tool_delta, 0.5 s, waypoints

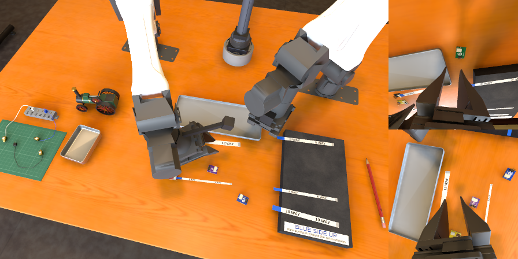R 46 577 273, 48 87 12, 22 2 -98, 31. L 209 588 362, -5 100 -7, 82 0 -57, 30. Camera 620, -1 87 49, 100 1 0

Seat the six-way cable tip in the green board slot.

R500500500 L528511501498509486500
